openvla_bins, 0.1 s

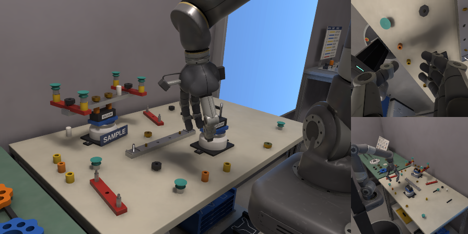R 74 25 769, 12 89 43, -25 -39 89, 51, tips 0 -38 175, 30 36 178, 0 36 178, -30 36 178. Base. Camera 428, 6 -94 -34

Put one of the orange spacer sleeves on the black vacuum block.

126 141 125 128 138 128 86 128 128 128 128 128 128 128 128 128 128 128 128 128 128 128
